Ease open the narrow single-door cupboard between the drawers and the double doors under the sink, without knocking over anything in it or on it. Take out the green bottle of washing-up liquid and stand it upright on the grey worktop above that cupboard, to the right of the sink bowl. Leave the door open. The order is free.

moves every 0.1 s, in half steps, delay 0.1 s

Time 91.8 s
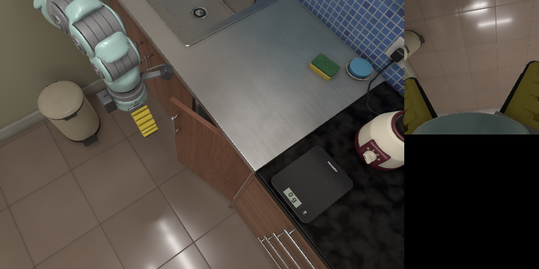C566 R469644327499600500558501418087e442597356

hold
R499504503499502498500
R502508506494504495500
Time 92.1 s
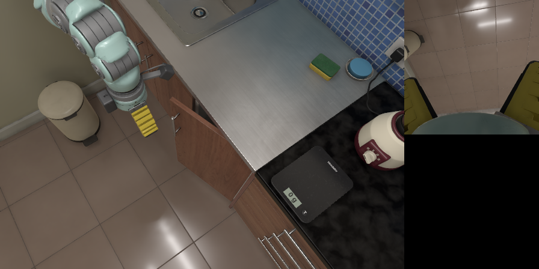C566 R469644327500600500557500418087e441597356

R501516512490508490500
R505522518487512485500
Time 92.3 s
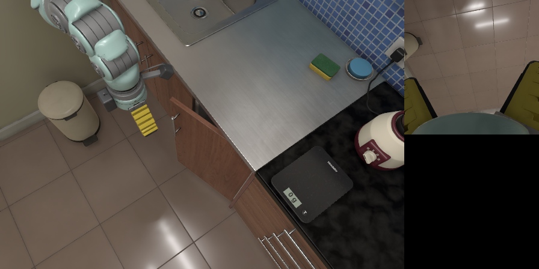C566 R469646329503600496555495417087e438599358

R505528525484516480500e451538534
R506532530480518475500e448548545
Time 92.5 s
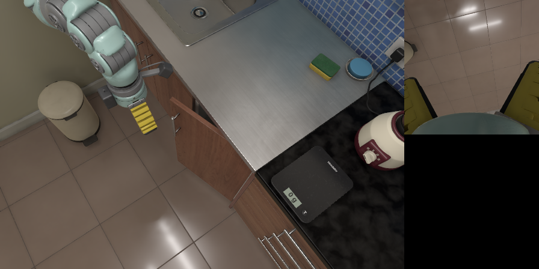C566 R470649331510599490549486414087e433602361

R504532534479518473500e450552558
R505530535481518472500e453548566
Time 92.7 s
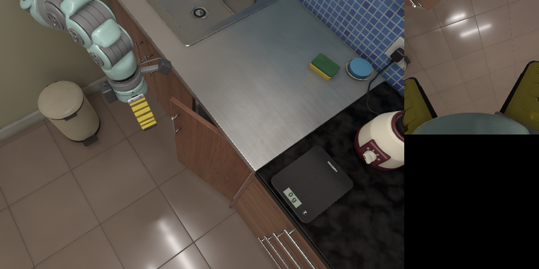C566 R470652335518596481541475412087e427608367

R503528537482518471500
R502528538482518471500
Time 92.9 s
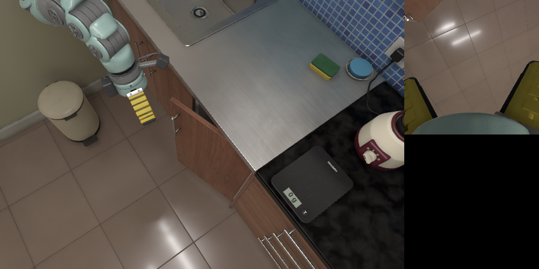C566 R471655339527592473532465412087e422612375

R501526540482518471500
R499524542484516470500e466534584
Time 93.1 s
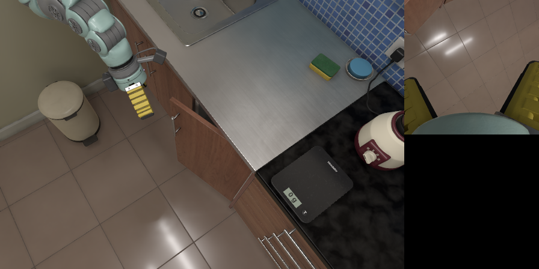C566 R471658343535587465521456413087e418615383

R499522542486516469500e469536589
R498520543486516469500
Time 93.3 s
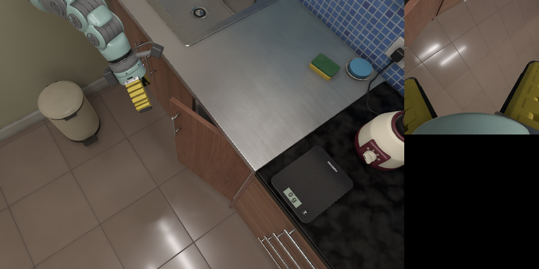C566 R471661348542581458510450414087e415619392

R498518547485514467500
R500514549485512467500
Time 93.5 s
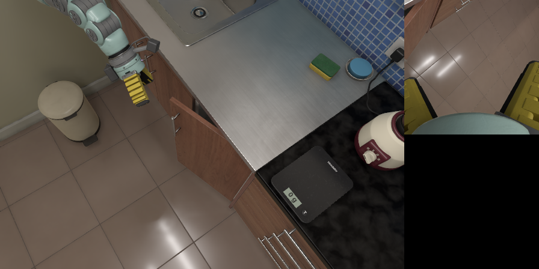C566 R471662353549572451499445417087e412622402

R497514548487512467500
R495512549487512467500
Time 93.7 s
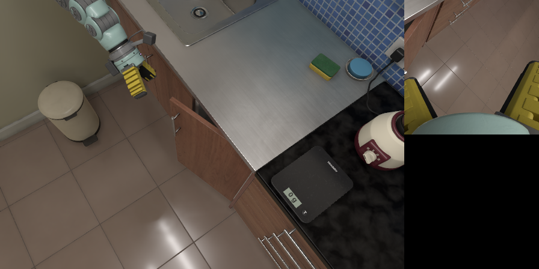C566 R471664358555563446488441420087e410625412

R493512553488510465500
R494510555488510465500
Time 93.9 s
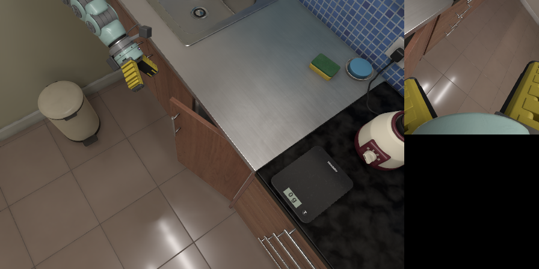C566 R470665364560553440477440423087e409628423

R494508555488510465500
R491506557489508466500
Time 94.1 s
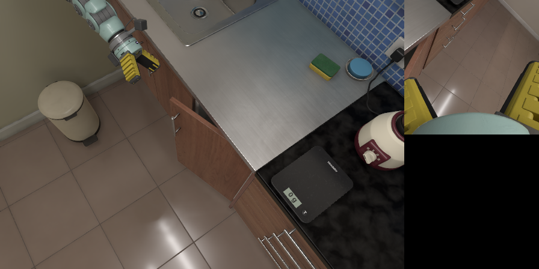C566 R470666370564542436466441427087e409630431

R491504557491506465500
R492502559490506464500
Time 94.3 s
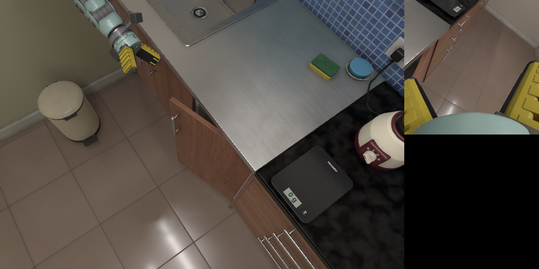C566 R468666376567532433457443430087e407630437

R492500556491504465500
R493500553493502468500
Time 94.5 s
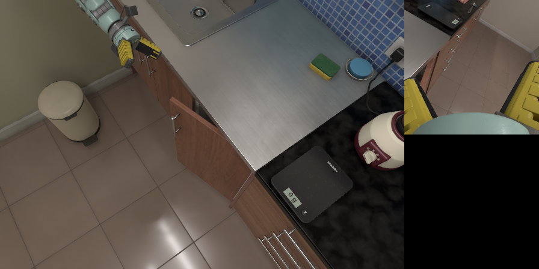C566 R467666383569520430448447433087e405631440

R495498542493500476500
R498498528495500482500
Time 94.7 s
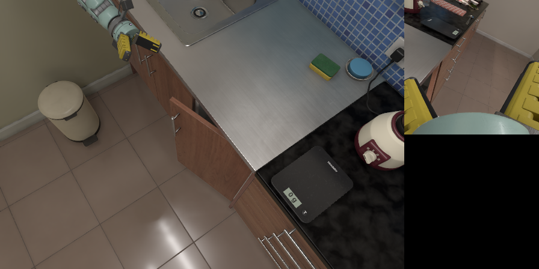C566 R466666388570512430443450435087e404632442

R499500513497500488500
R501502504
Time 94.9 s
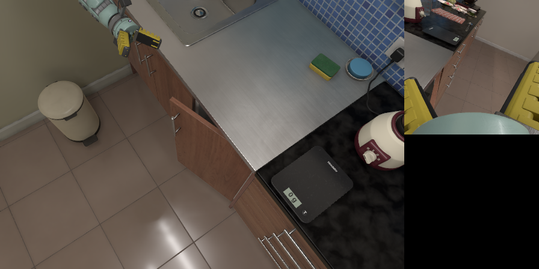C566 R466666390570508429440452435087e405632442

hold
R500500500
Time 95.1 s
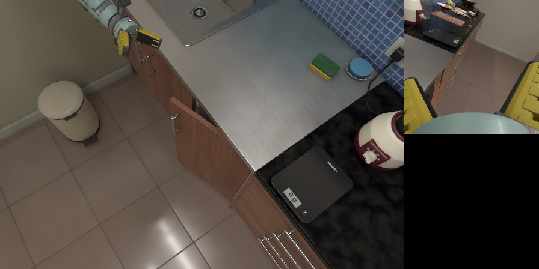C566 R466666390571507430440452435087e405633442

hold
R500502500
R500508500
R500516500e498516497
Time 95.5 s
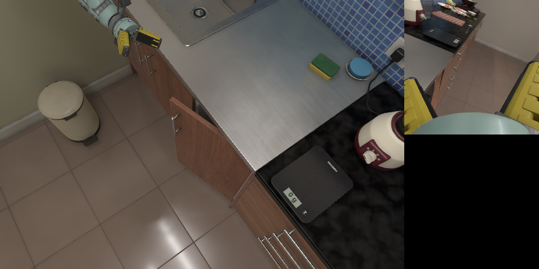C566 R466666390571507430440452435087e405633442

R500524500e497524499
R499530498e498532501
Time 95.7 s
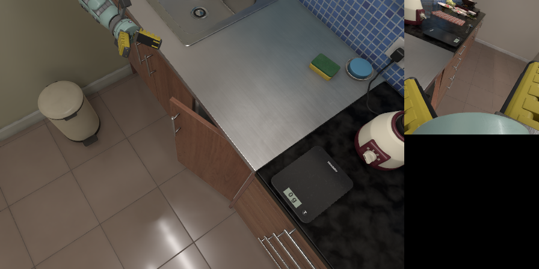C566 R466668390571507430440452435087e404636441

R500536500e500536500
R500544500e502542499
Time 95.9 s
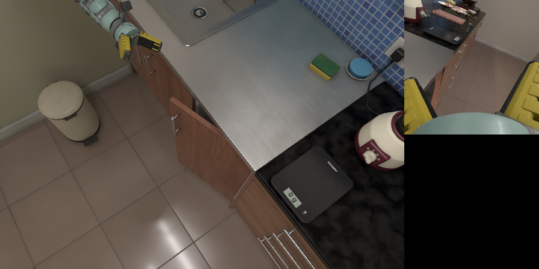C566 R466672390571507430440452435087e405640441

R500550500e502546496
R500550500e502546496
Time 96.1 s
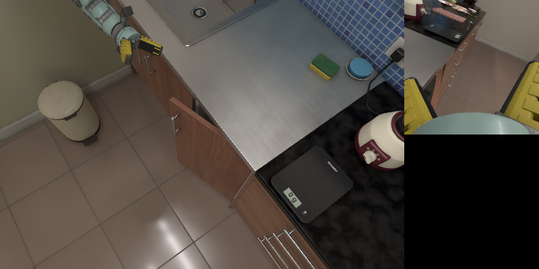C566 R466677390571507430440452435087e405645441

R500542500e502542499
R502538499e500538500
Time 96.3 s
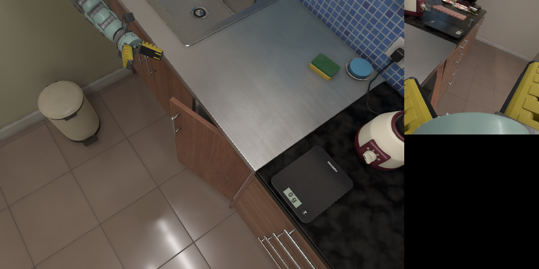C566 R466683390571508430441452435087e405649441

R502538499e500540500
R500540500e500540500
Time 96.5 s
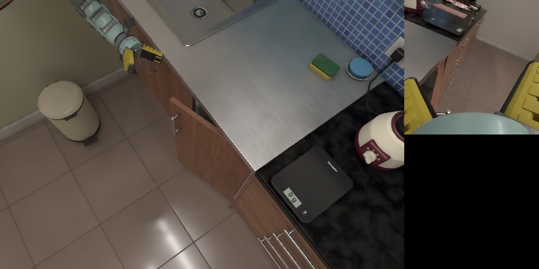C566 R466687390571507430441452435087e405654441

R500538500e498538501
R500540500e498540501
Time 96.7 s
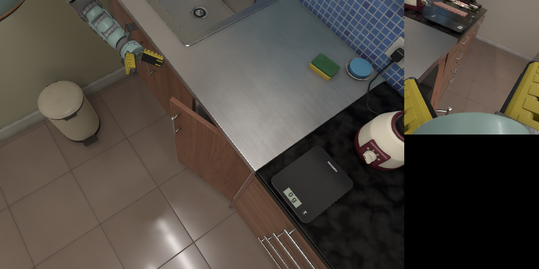C566 R466691390571507430441452435087e405658441

R500542500e500542500
R500540500e500540500
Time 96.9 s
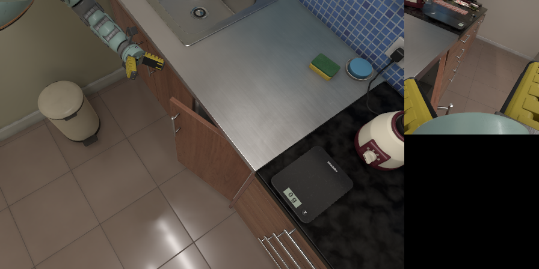C566 R466696390571507430440452435087e405663441

R500538500e501538502
R500538500e501538502
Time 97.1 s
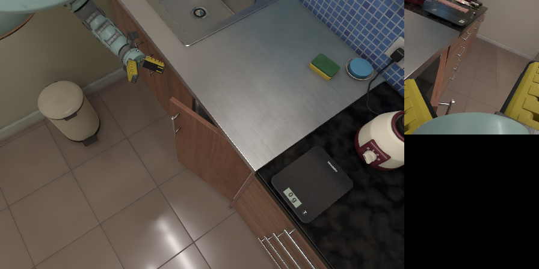C566 R466700390571507430440452435087e405667441

R500538500e500538500
R500538500e500538500
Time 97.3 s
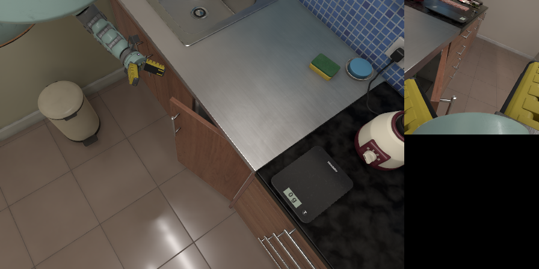C566 R466704390571507430441452435087e405671441

R500538500e500538500
R500538500e500538500
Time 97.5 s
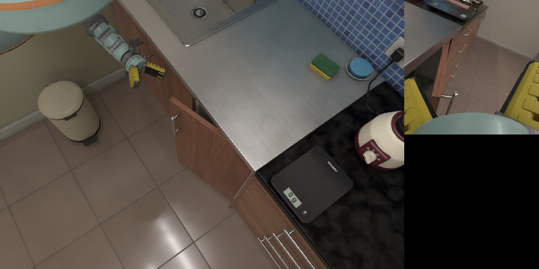C566 R466709390571507430441452435087e405676441

R500538500e500538500
R500538500e500538500
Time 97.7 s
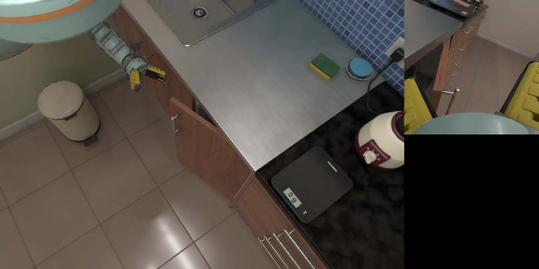C566 R466713390571507430440452435087e405680441

R500538500e500538500
R500536500e498538501
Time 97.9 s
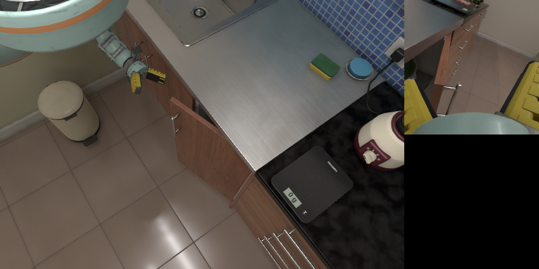C566 R466717390571507430440452435087e405684441

R500538500e498540501
R500542500e500542500
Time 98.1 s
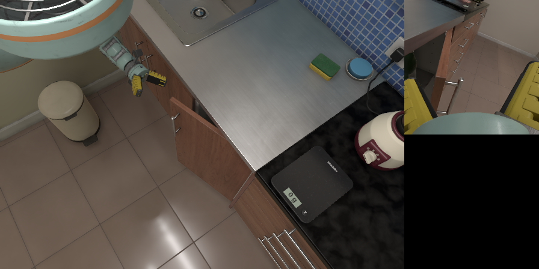C566 R466721390571507430440452435087e405688441

R500542500e500542500
R500544500e500542500
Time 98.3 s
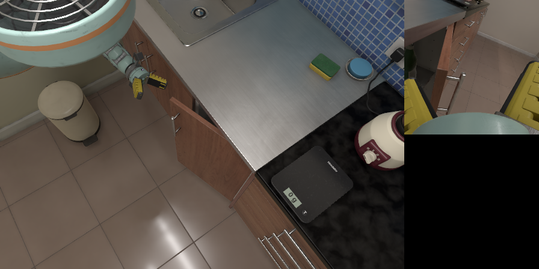C566 R466726390571507430440452435087e405693441

R500544500e500542500
R500542500e500542500
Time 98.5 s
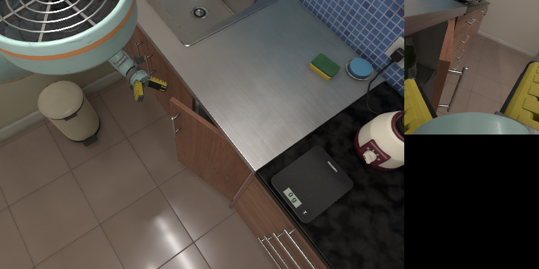C566 R466731390571507430441452435087e405698441

R500540500e500540500
R500540500e500540500
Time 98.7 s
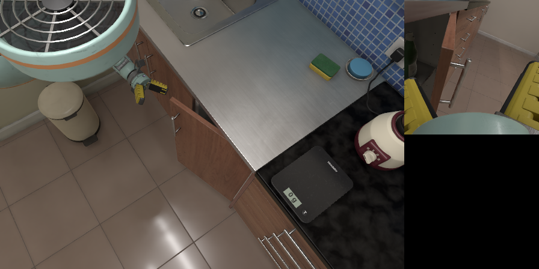C566 R466735390571507430440452435087e405702441

R500540500e500540500
R500540500e500540500
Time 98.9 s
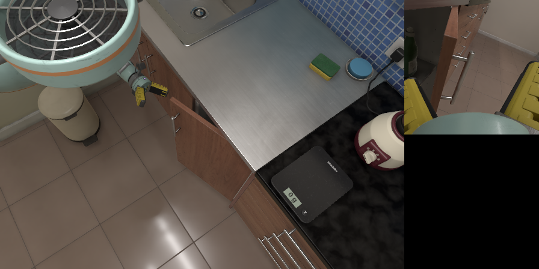C566 R466740390571507430440452435087e405707441

R500536500e498538501
R500528500e495534503
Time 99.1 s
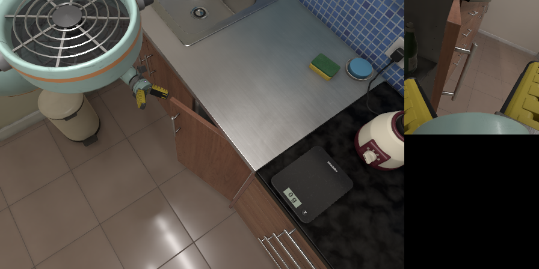C566 R466744390571507430440452435087e405711441

R500522500e496526505
R500516500e498514501
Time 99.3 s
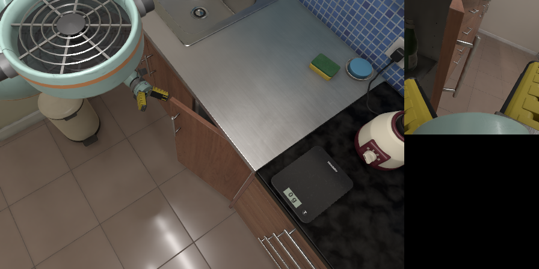C566 R466747390571507430440452435087e404714442

hold
hold
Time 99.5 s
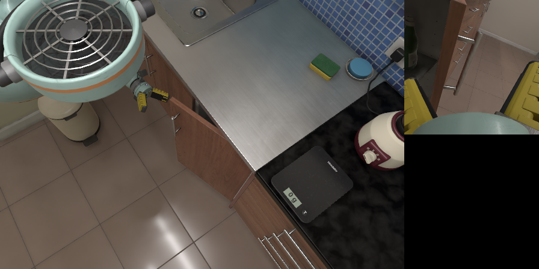C566 R466748390571507430440452435087e404715441

hold
hold
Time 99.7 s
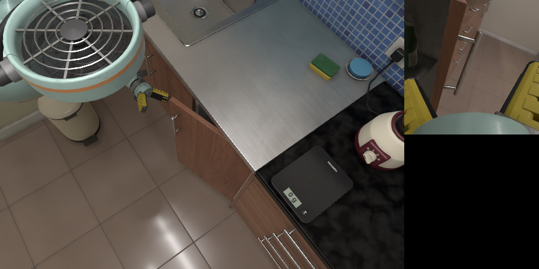C566 R466748390571507430440452435087e404715441

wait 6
R506496498500504500500
R513488498497506499500
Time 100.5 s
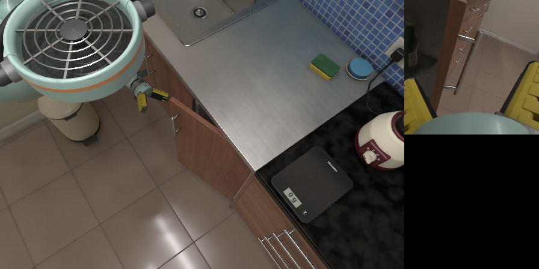C566 R466748390570507429440452435087e405715442

R525480495494510499500
R534476489493512497500
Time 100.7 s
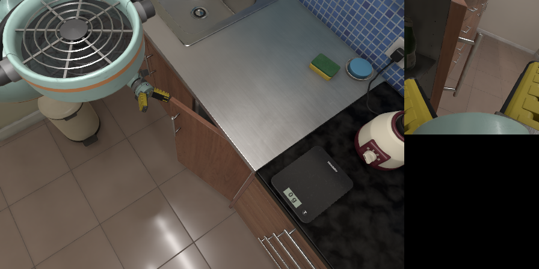C566 R468746389568506427438452438087e408714444

R546474483492514496500
R552474477493512497500
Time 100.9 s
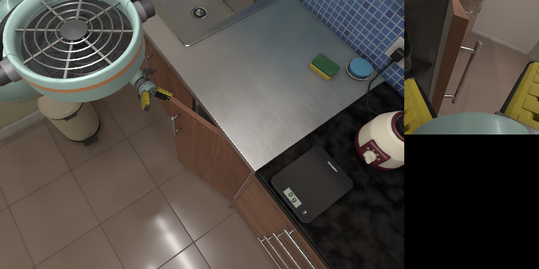C566 R472744388565504424435451442087e414715445

R551480475496510498500
R541488475497506499500
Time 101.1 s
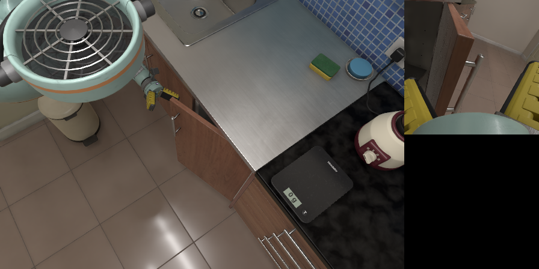C566 R478741385561501421432450447087e421715445

R522496473
R504500471
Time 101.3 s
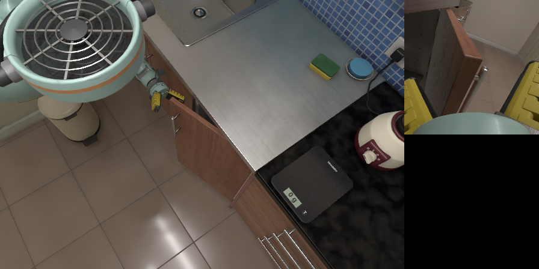C566 R482740382559500419431450449087e424717444

R489502474501500502500
R482500474502502503500
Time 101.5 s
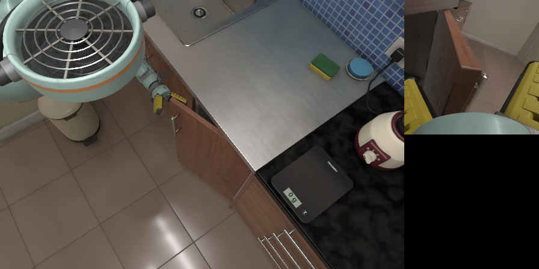C566 R482740379560501420431449448087e423717442

R477500467505502504500
R473500460506502505500
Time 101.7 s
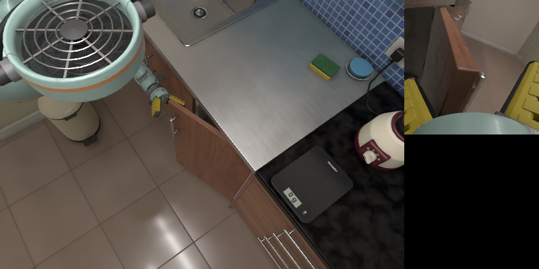C566 R480740376559502419431449448087e422717441

R468498449506504508500
R465500439510504510500
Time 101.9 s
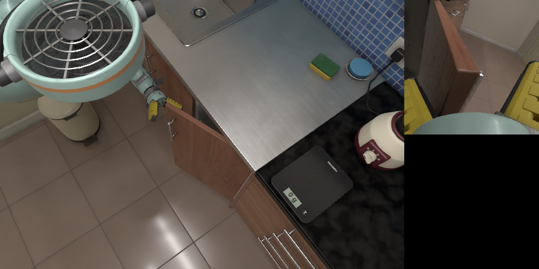C566 R477740371558505419432449448087e420717438

R464500430510504510500
R464498423511504512500
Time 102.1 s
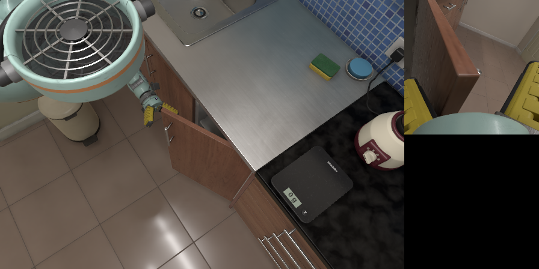C566 R473740364557510419433448447087e418718434

R465498417511504512500
R468498415511506512500
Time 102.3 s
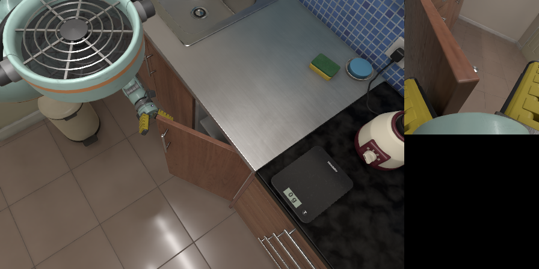C566 R469740356556516419435447445087e416718427

R473500414513506513500
R479500413513504513500
